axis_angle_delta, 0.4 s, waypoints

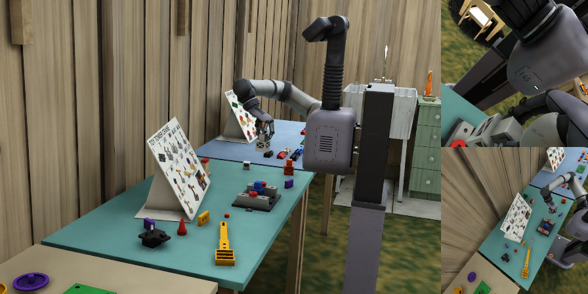R 287 -52 227, 0 0 -100, -97 26 0, 19, tips 13 21 104, 20 52 105, 6 52 105, -8 35 47. Base. Camera -130 1742 651, 30 -92 -25, -95 -32 4

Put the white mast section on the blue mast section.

position: -0.9 6.8 -8.1; rotation: 0.04 0.02 1.00 14.8; gripper: 0.4; thumb: 0.2 2.2 -0.7; index: -0.2 -1.0 -0.3; middle: -0.1 -1.1 -0.5; ring: 0.0 0.0 0.1
base: 0.0 0.0 0.0
